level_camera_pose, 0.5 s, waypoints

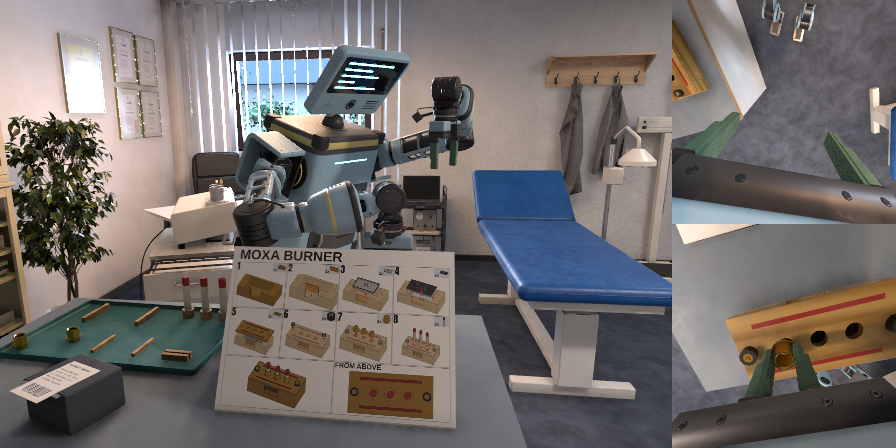R 117 391 1113, 0 100 -1, -99 0 14, 24. L 313 138 1443, 0 100 0, 62 0 79, 110. Base. Camera 512, 0 21 98, 100 1 0
R529598528500600499401500514024 L578535611500600500562500579110 B500500500

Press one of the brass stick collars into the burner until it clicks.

R529598529499600500401499513017
